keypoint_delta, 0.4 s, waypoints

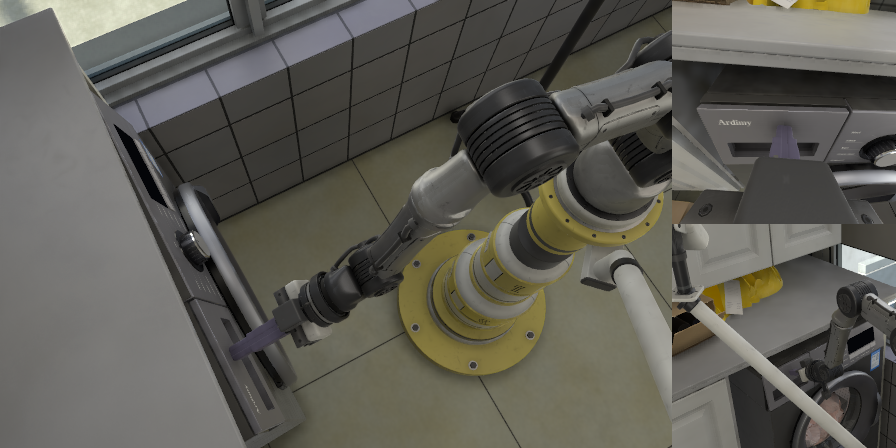R -136 812 89, -78 51 -36, -42 0 91, 0. Camera 884, 0 95 32, 100 0 0

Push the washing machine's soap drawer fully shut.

R519499520504502496500502504
